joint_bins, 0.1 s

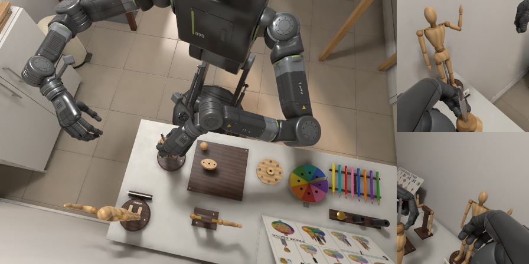R joints 73 54 -57 85 121 -57 -19, 535 -184 313, -6 57 -82, 68 62 38, 50, tips 15 14 125, 21 79 126, 4 80 125, -12 80 122, -27 82 109. L joints 69 37 -63 115 54 -70 77, 473 17 241, -5 -49 -87, -99 11 -1, 27, tips 15 -26 124, 24 -67 126, 6 -69 125, -10 -41 59, -22 -40 54. Torso joints 321. Base. Camera 645 222 1033, -30 -14 -94, -43 90 0

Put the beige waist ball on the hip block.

128 128 128 128 128 128 128 133 128 128 128 128 128 128 128 128 128 128 128 128 128 128 128 128 128 128 128 128 128 128 34 128 129 128 128 128 128 128 128 128 128 128 128 128 128 128 128 128 128 128
